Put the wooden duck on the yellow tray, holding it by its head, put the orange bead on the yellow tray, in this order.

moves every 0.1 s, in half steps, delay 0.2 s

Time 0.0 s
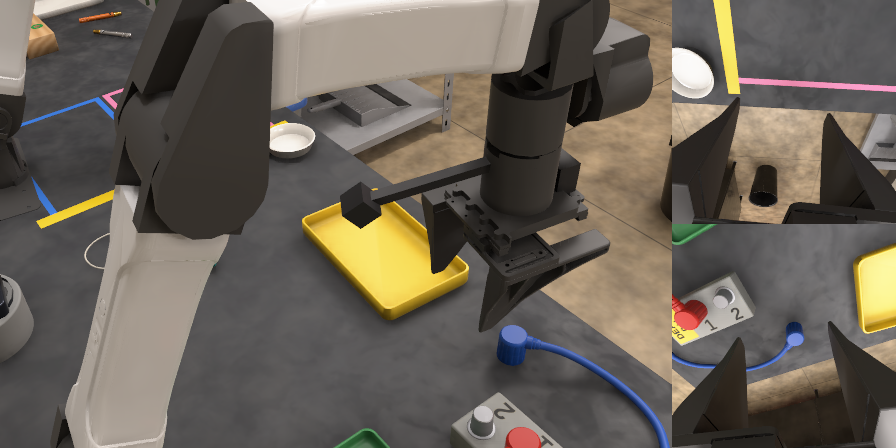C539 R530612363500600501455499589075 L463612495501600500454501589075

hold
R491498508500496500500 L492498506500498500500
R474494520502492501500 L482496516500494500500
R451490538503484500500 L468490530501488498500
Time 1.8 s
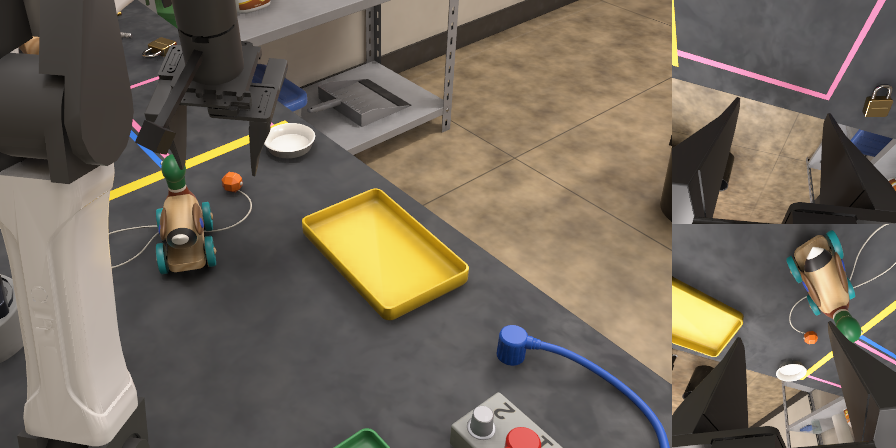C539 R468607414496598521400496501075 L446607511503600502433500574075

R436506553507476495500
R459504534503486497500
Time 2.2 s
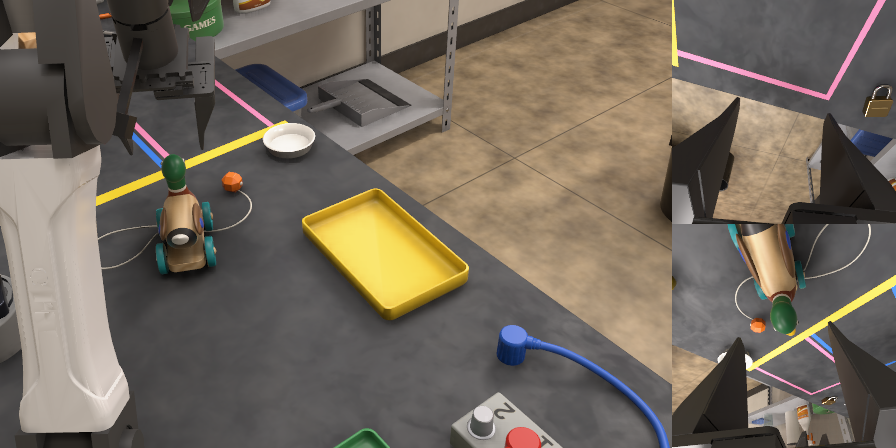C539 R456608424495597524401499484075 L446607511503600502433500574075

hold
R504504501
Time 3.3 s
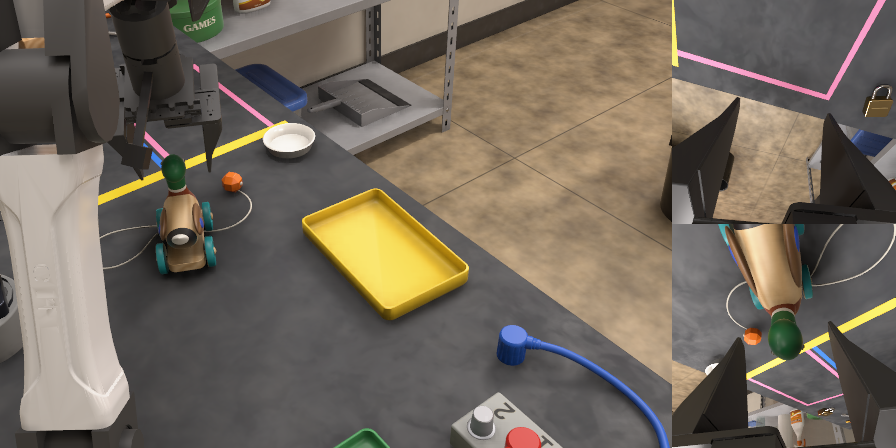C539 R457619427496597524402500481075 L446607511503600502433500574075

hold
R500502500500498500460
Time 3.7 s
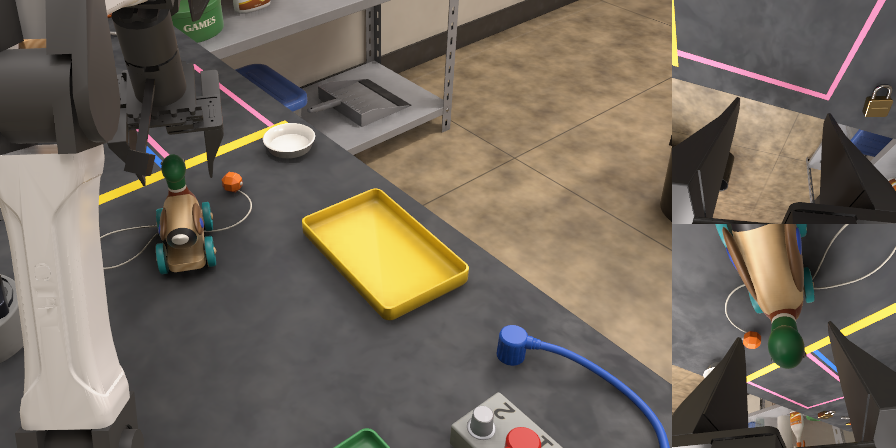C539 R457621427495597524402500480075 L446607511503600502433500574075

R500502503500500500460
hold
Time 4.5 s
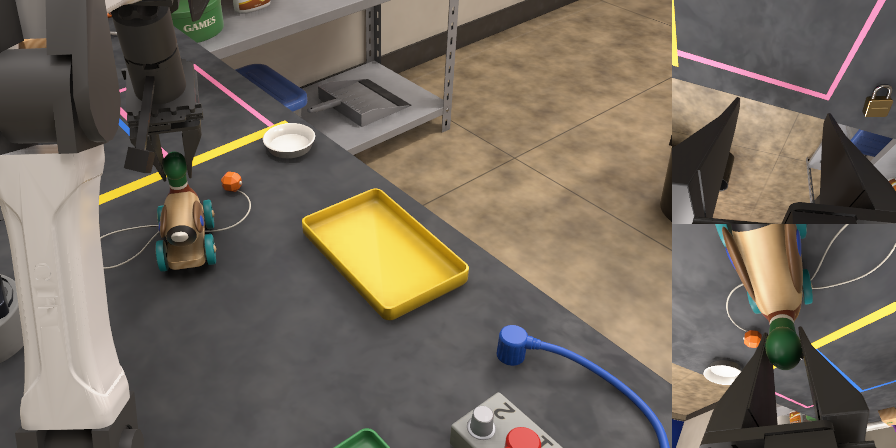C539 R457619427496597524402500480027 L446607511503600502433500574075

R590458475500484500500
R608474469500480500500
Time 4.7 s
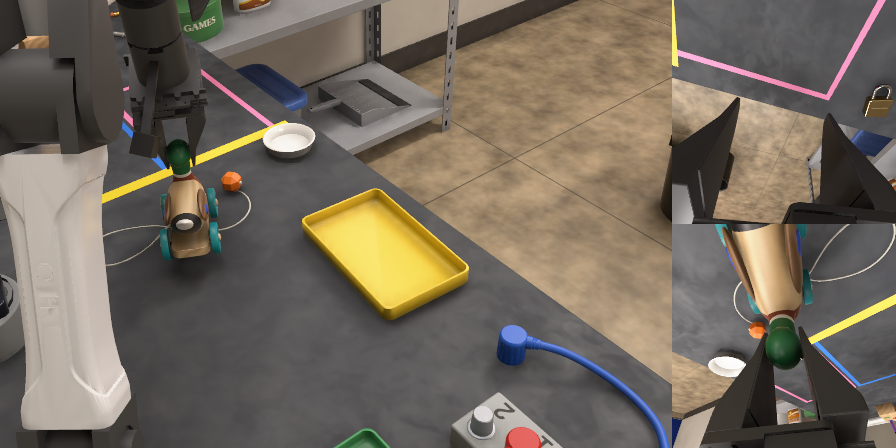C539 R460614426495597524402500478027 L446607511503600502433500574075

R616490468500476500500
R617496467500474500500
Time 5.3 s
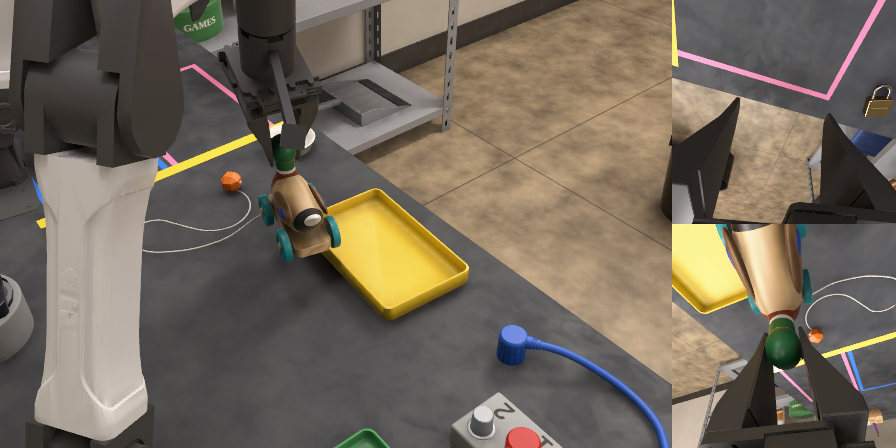C539 R491611418491597522409501457027 L446607511503600502433500574075

R588506474499486502500
R565506481499490502500
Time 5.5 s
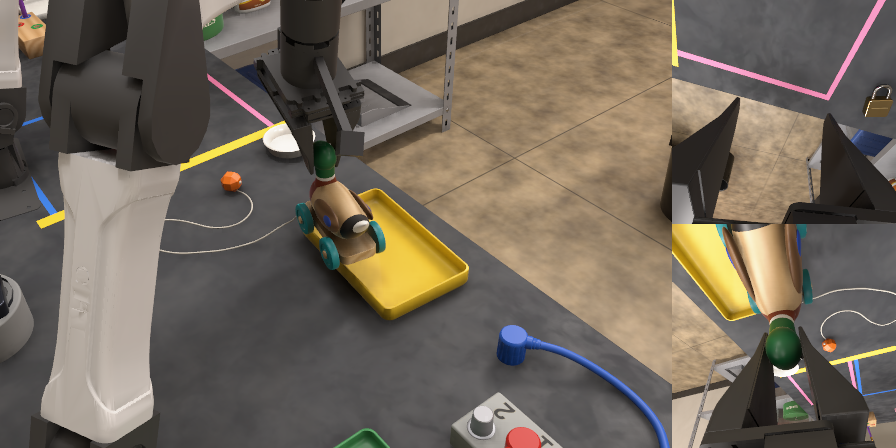C539 R502612415489597522413501451027 L446607511503600502433500574075

R536504488
hold
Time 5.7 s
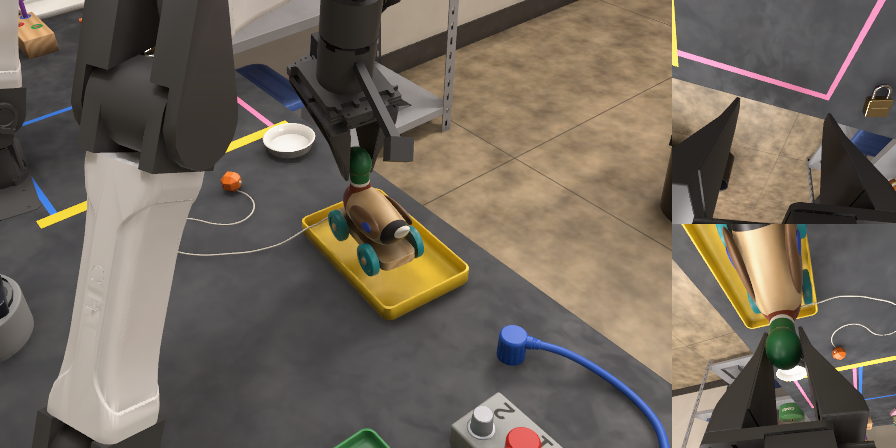C539 R511612412488597521415501447027 L446607511503600502433500574075

hold
hold
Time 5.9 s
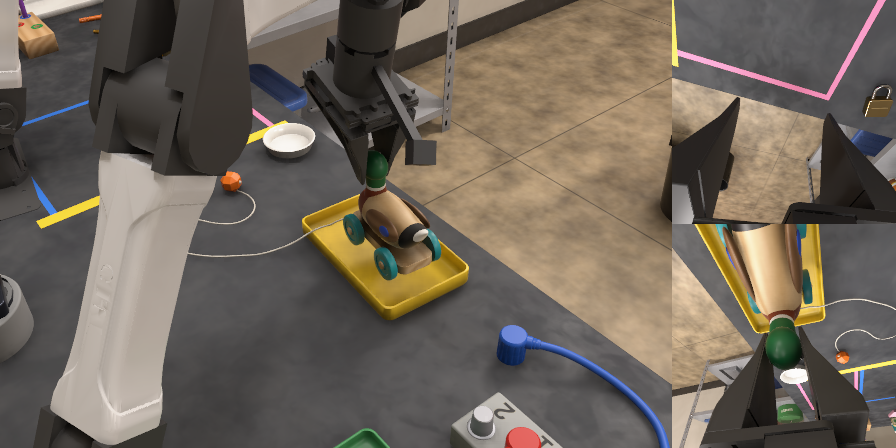C539 R513613412488597521415501447027 L446607511503600502433500574075

hold
R496512505502496501500
R494526508502494501500
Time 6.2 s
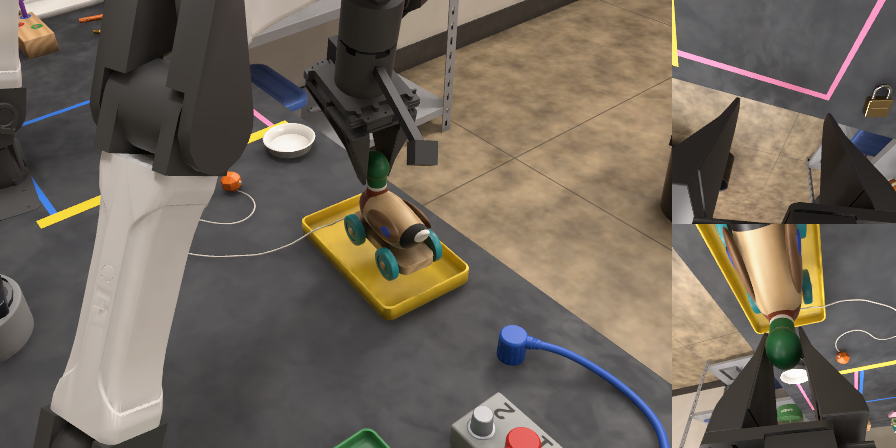C539 R513613412488597521415501447027 L446607511503600502433500574075

R494532508503494500500
R495530506
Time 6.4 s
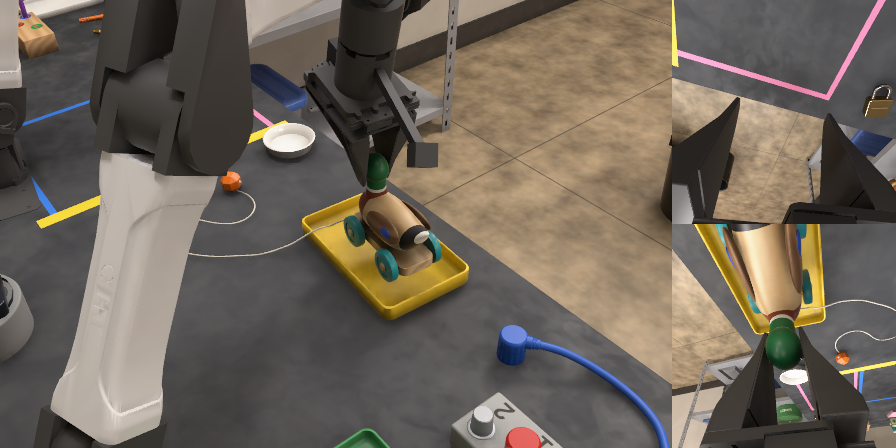C539 R513614412487597521416501446027 L446607511503600502433500574075

R498524506501496498500
R499520504
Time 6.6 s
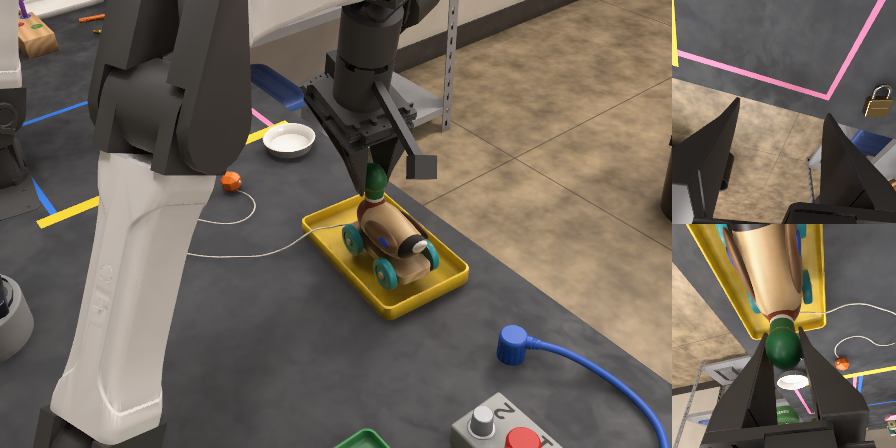C539 R512618413487597521417501444027 L446607511503600502433500574075

R500512503
hold
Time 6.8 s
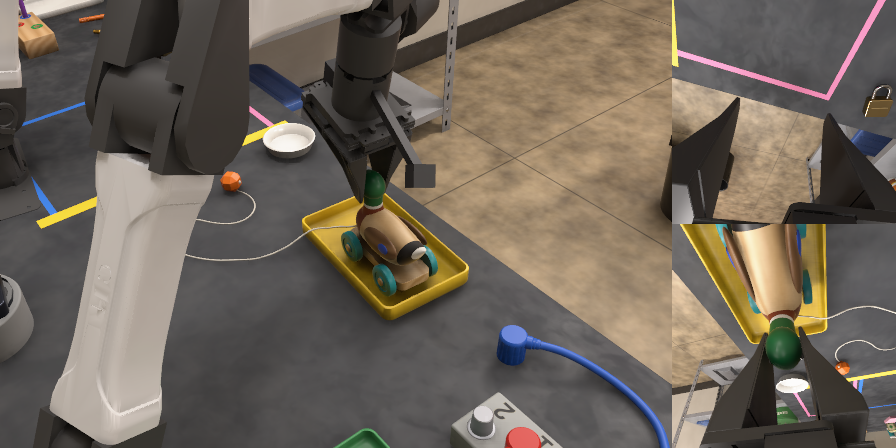C539 R512620413487597521417501444027 L446607511503600502433500574075

hold
hold
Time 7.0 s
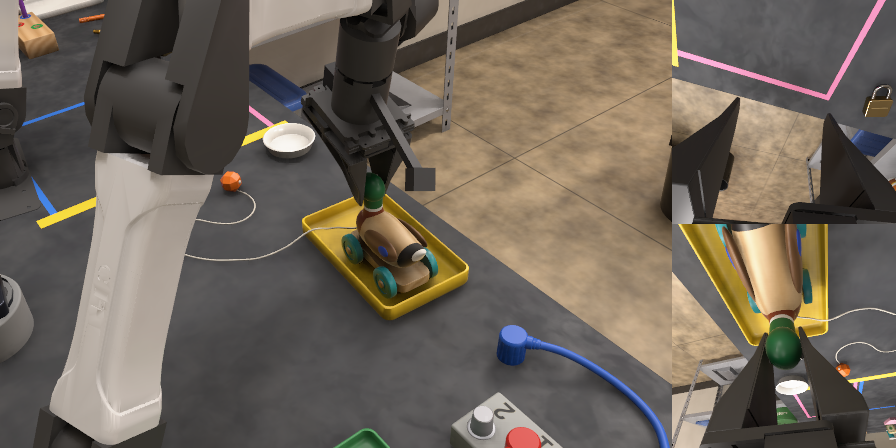C539 R512621413487597521417501444027 L446607511503600502433500574075

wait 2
R502502501501500498528
hold
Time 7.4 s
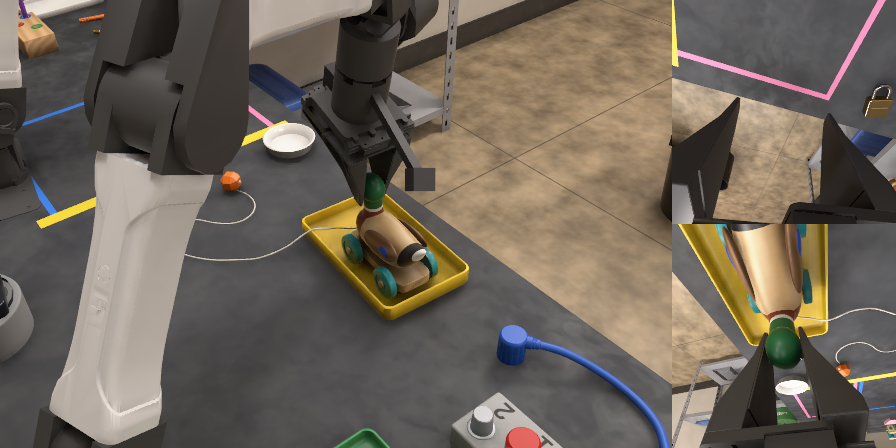C539 R512621413487597521417501444027 L446607511503600502433500574075

hold
hold
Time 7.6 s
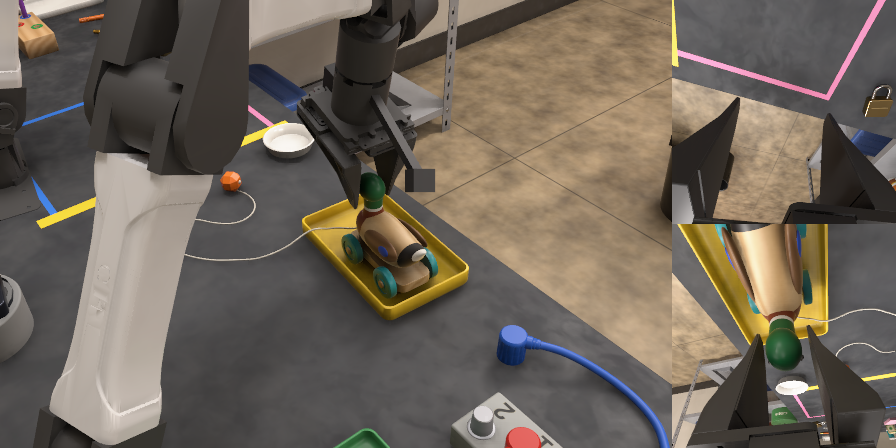C539 R512621413487597521417501444051 L446607511503600502433500574075

R500488500
R501468498
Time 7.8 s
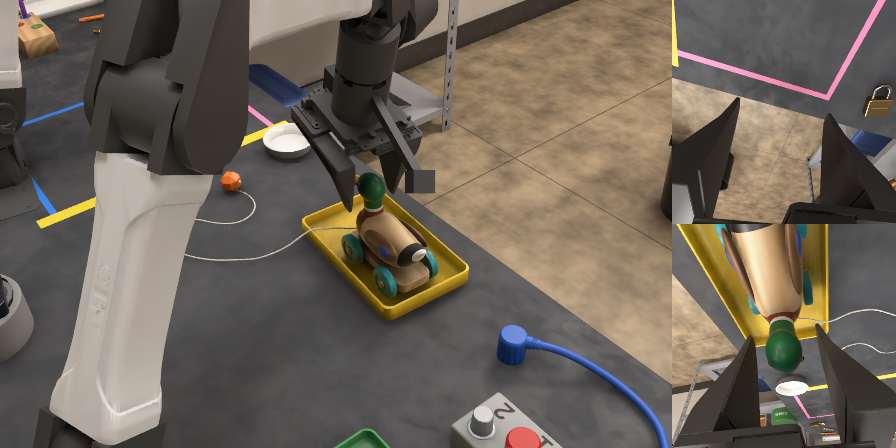C539 R512621413487597521417501444055 L446607511503600502433500574075

R500440500504500498500
R495414503508500496500
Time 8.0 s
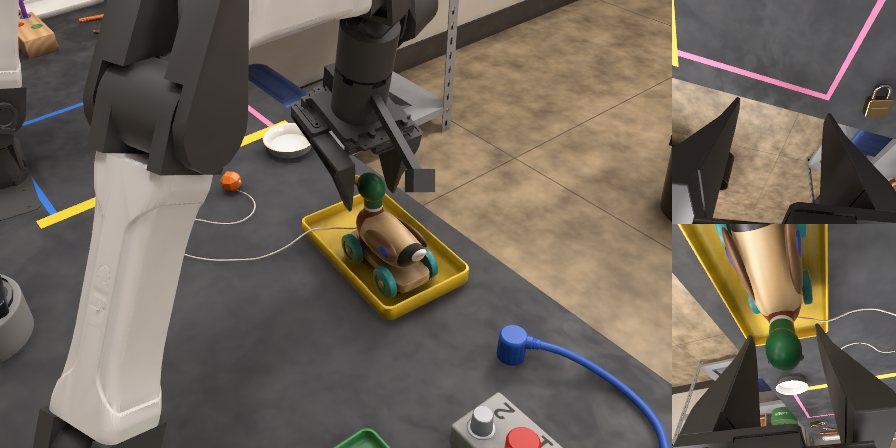C539 R512620413487597521417501444055 L446607511503600502433500574075

R472416518508500496500
R436438543507502498500
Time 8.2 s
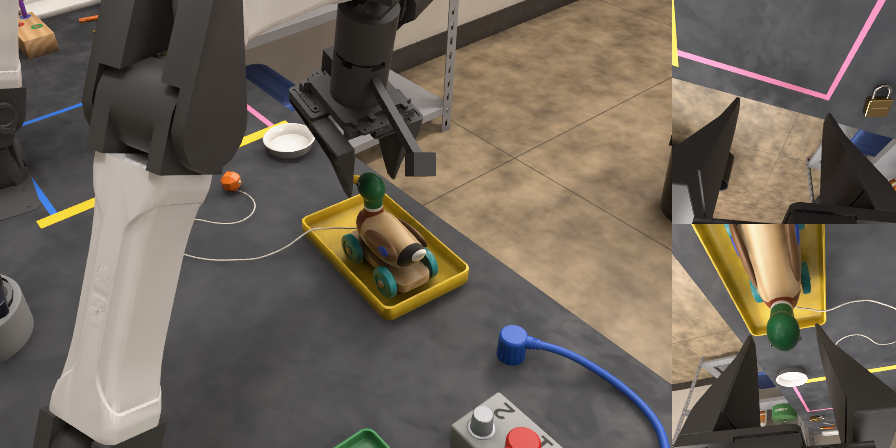C539 R512614413488597523417503444055 L446607511503600502433500574075

R406468565503506500500
R392492575502508501500
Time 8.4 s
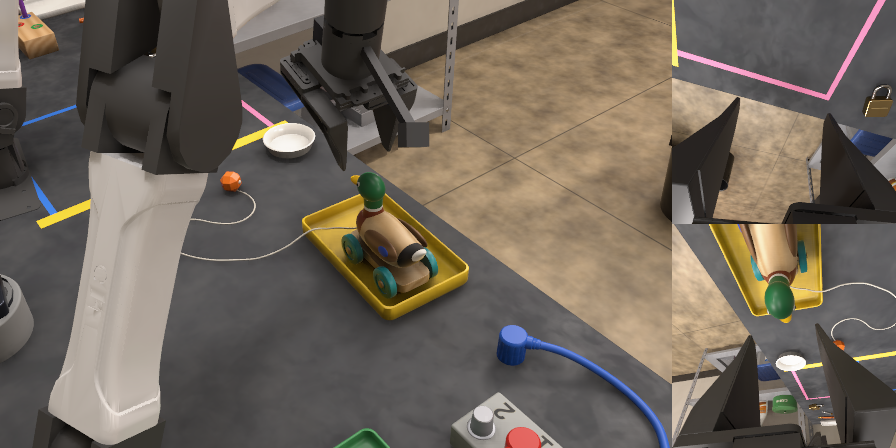C539 R509606416489596526417506444055 L446607511503600502433500574075

R388508577502508501500
R387518578503508500500
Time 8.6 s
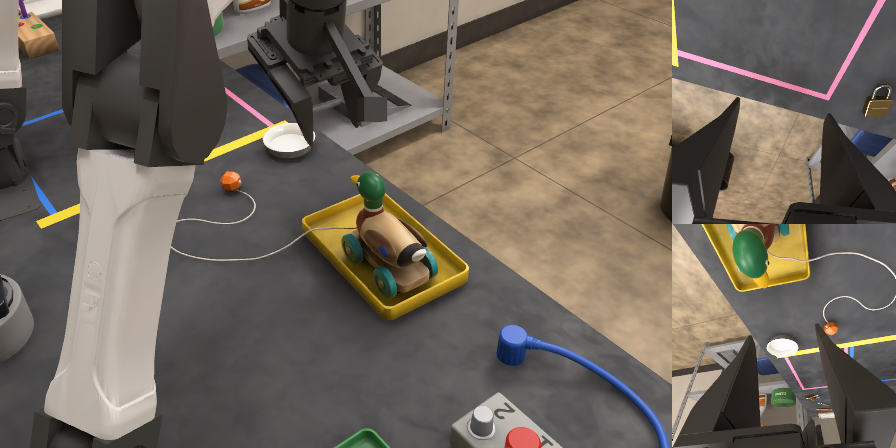C539 R500604422490596527416506446055 L446607511503600502433500574075

R393532578503508500500
R401550577503508500500
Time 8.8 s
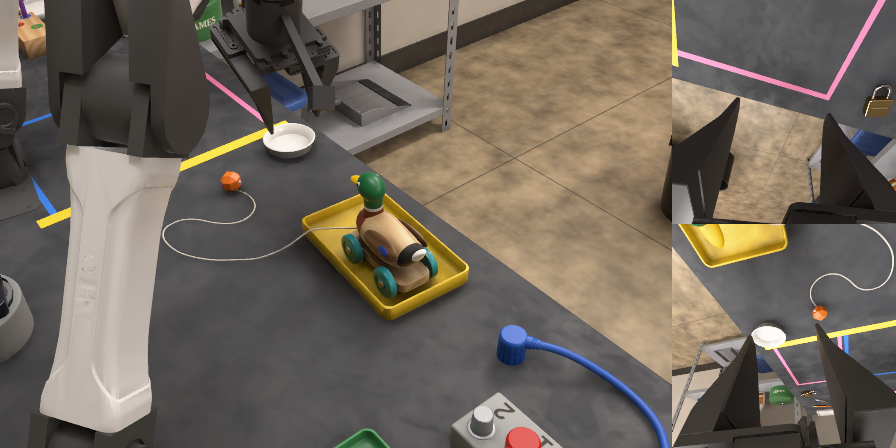C539 R490605430490595528415506447055 L446607511503600502433500574075

R417570567500508500500
R436586553496506499500
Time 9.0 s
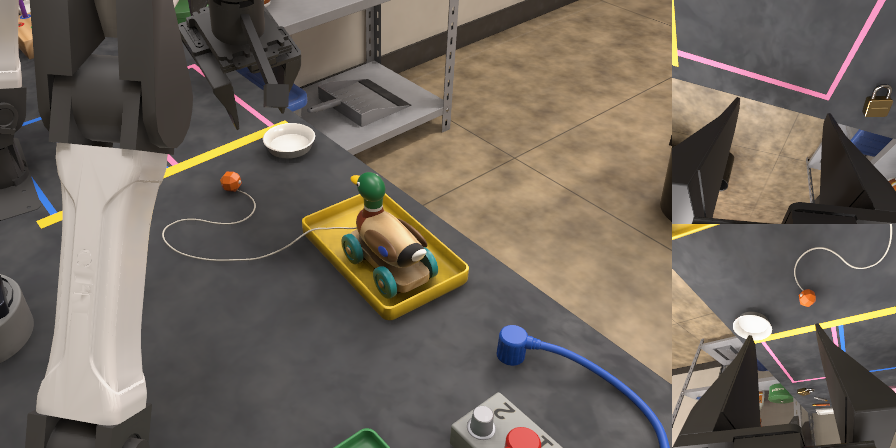C539 R480608437490595529414507450055 L446607511503600502433500574075

R457586537493504499500
R477576522490504500500
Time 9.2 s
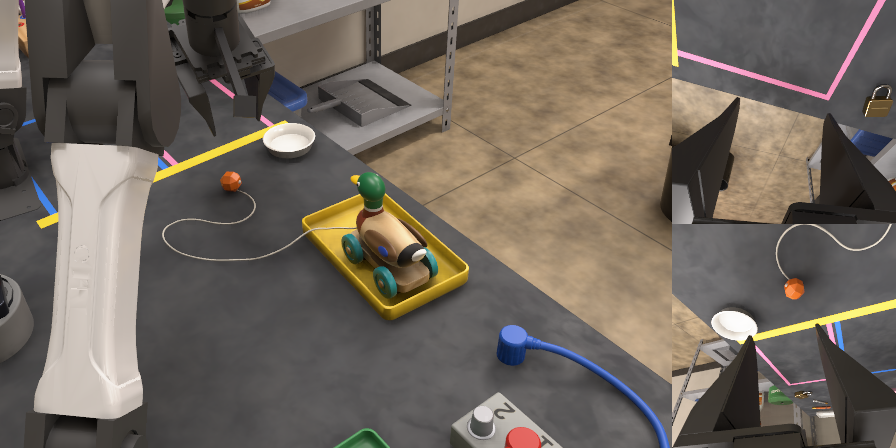C539 R472615443491595529413506452055 L446607511503600502433500574075

R490554512
hold
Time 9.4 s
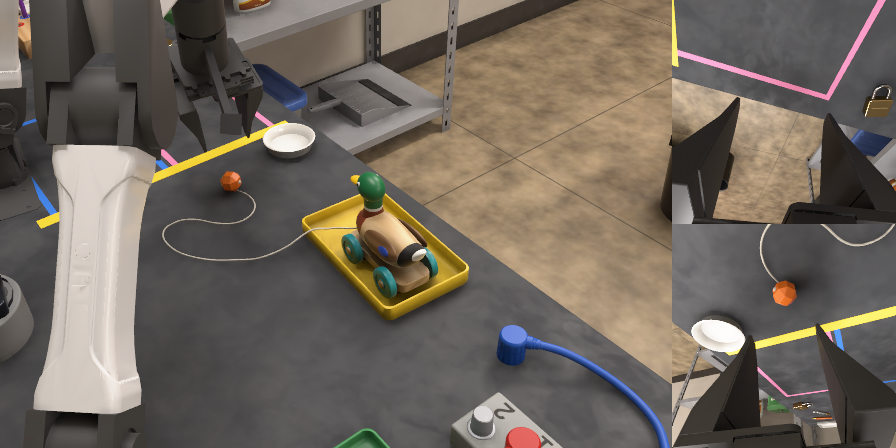C539 R468622446491596527412505452055 L446607511503600502433500574075

R500510503
hold
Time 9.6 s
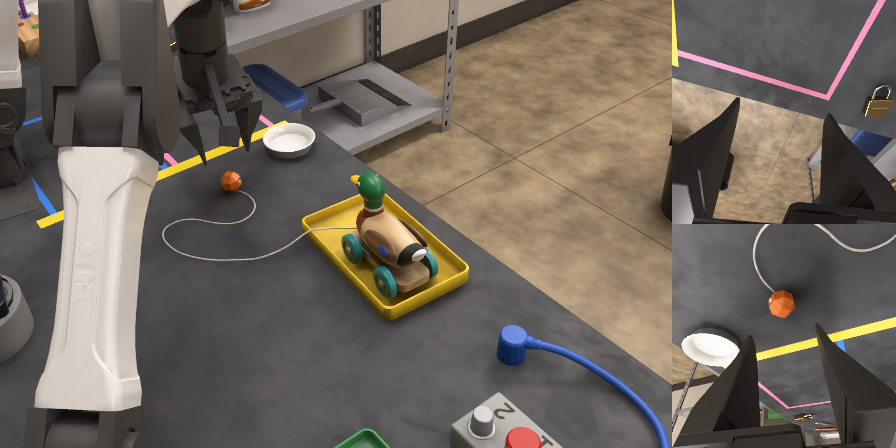C539 R468627447491597524412504453055 L446607511503600502433500574075

hold
R503516500496500499500
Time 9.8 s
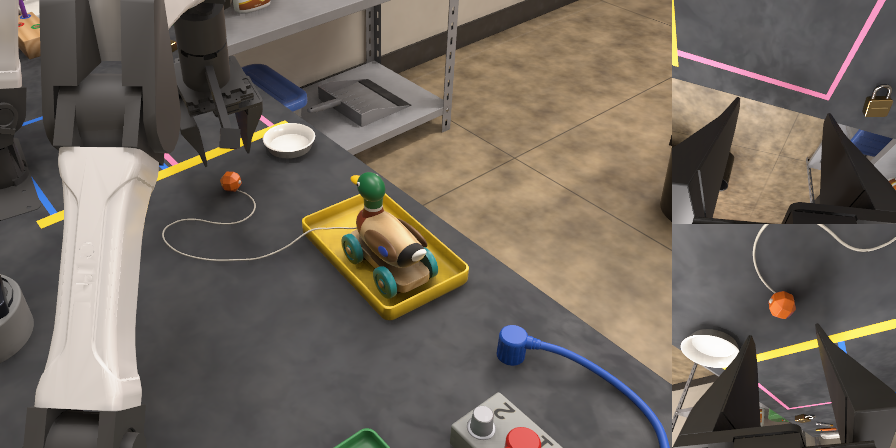C539 R467627447491597524412504453055 L446607511503600502433500574075

R506532499493500499500
R503546500490500500500
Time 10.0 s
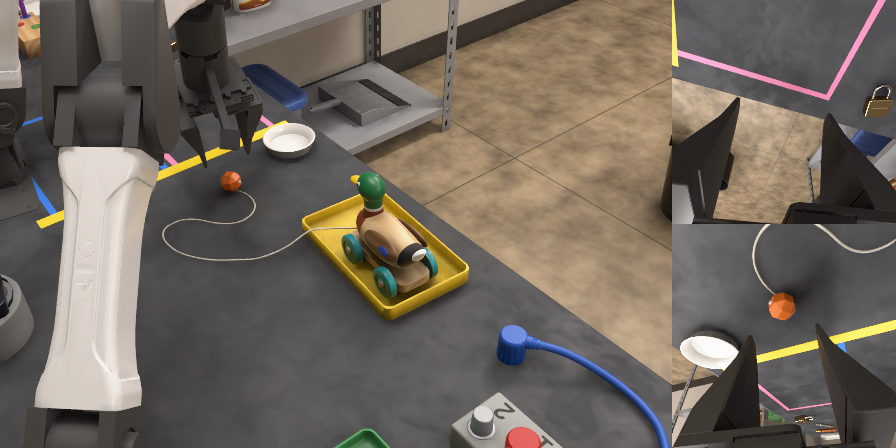C539 R468628447491597524412504453055 L446607511503600502433500574075

R502552501488500498500
R503546503
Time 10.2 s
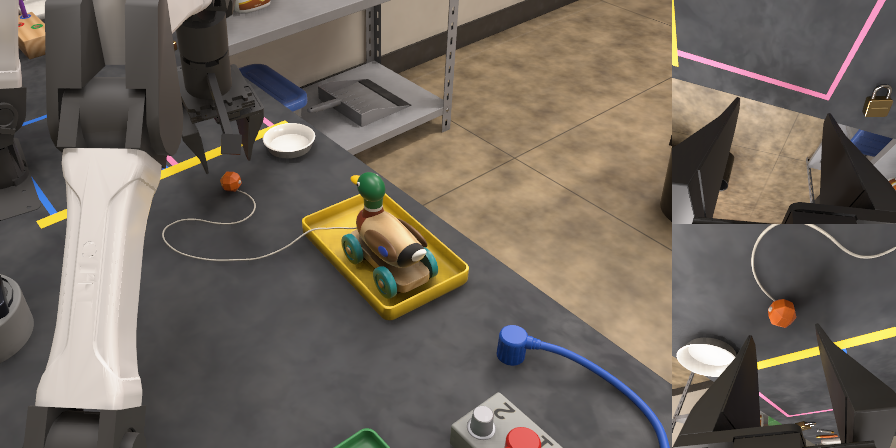C539 R468631447491597521412502453055 L446607511503600502433500574075

R502538501496502499500
R502522501
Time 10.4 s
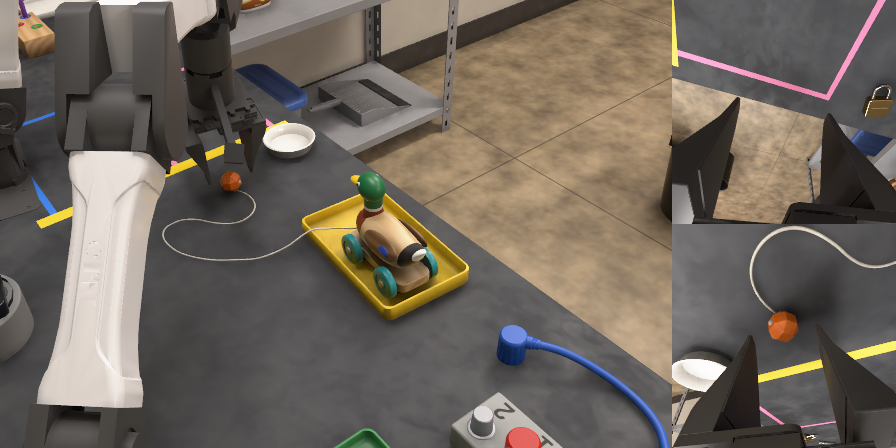C539 R468636447491598518412501453055 L446607511503600502433500574075

hold
hold
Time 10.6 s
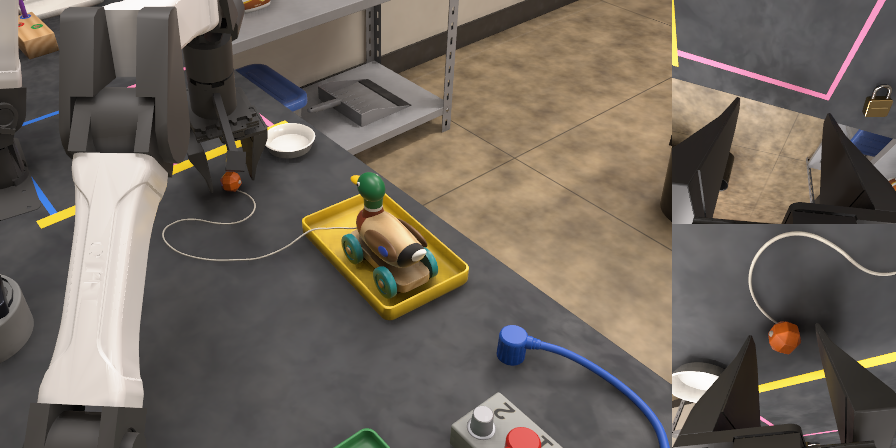C539 R468639447491598517412501453055 L446607511503600502433500574075

hold
R503504500498500499460
R502504501498500499460
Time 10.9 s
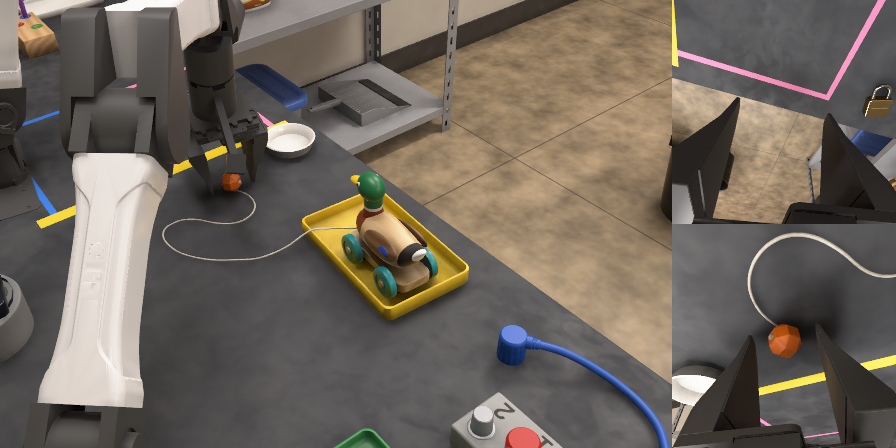C539 R468639447491598517412500453055 L446607511503600502433500574075

R500502500500500500460
hold
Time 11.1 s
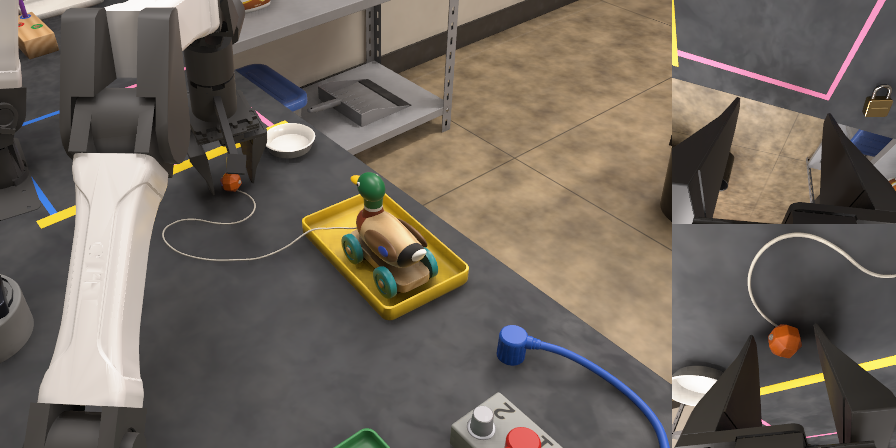C539 R468639447491598517412500453041 L446607511503600502433500574075

R501492498
R501474498503500500500
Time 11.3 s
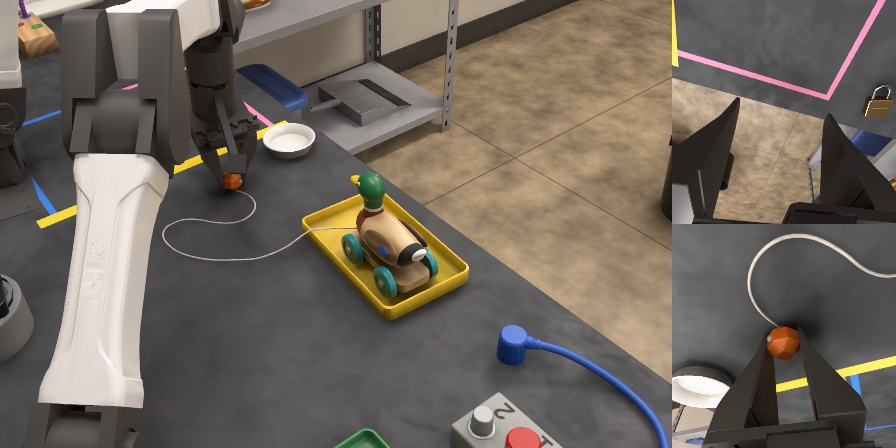C539 R468639447491598517412500453024 L446607511503600502433500574075

R509452495505500497500
R528432484505500491500
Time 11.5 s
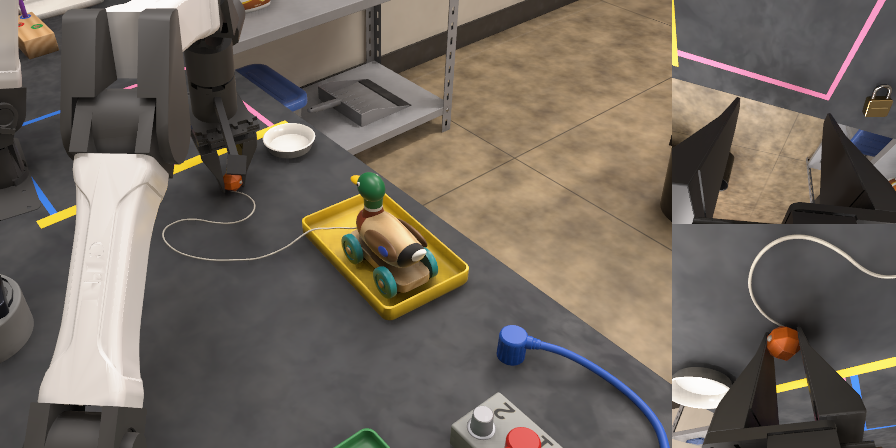C539 R468639447491598517412500453024 L446607511503600502433500574075

R555434467499498486500
R583454452491498482500
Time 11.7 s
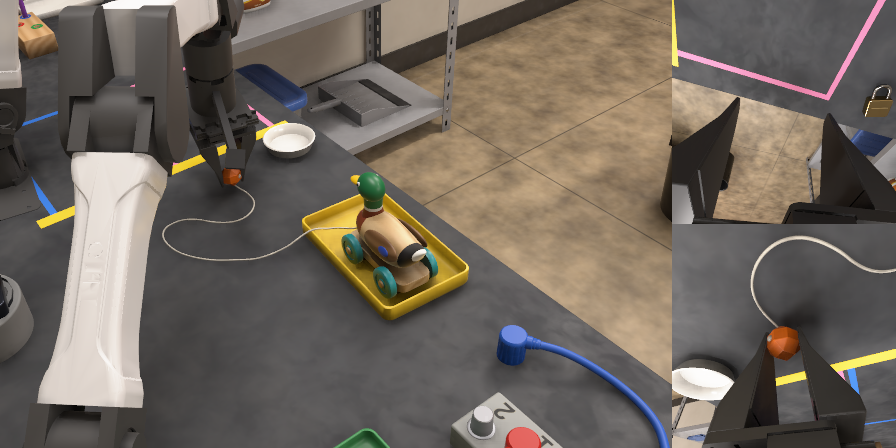C539 R468635447492598519412502453024 L446607511503600502433500574075

R603478440482496480500
R611498433475496480500
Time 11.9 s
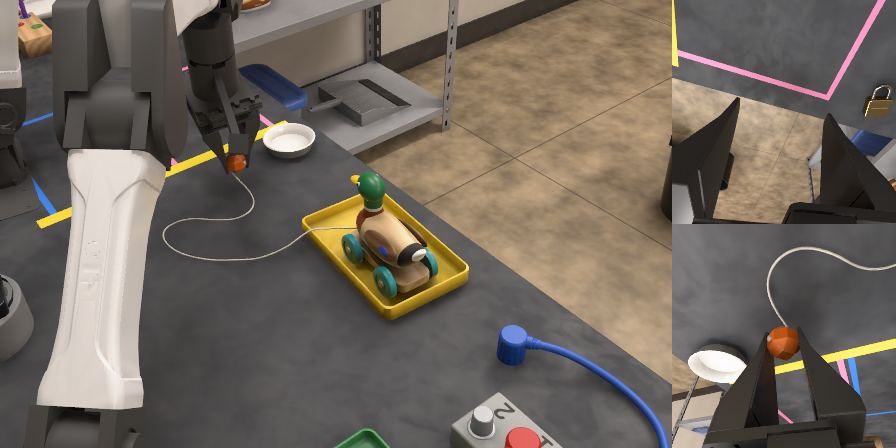C539 R473629445496598519412505453024 L446607511503600502433500574075

R608508434472496480500
R602516439473498483500
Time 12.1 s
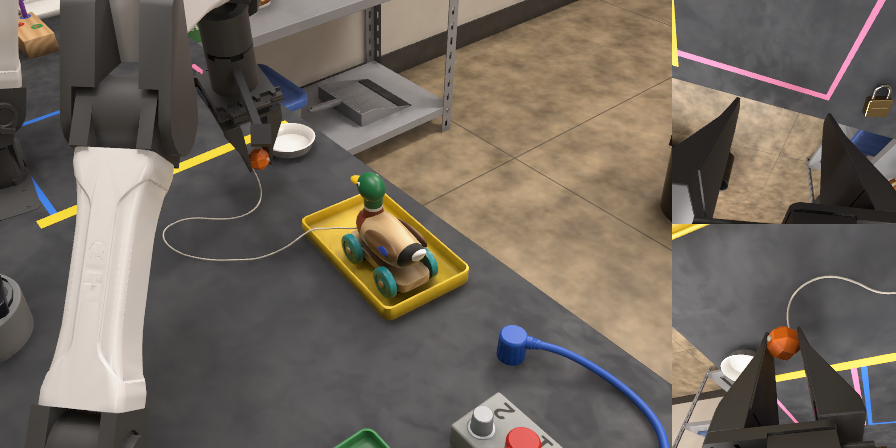C539 R482627439502599514413508452024 L446607511503600502433500574075

R588520446476498488500
R567520459484498492500
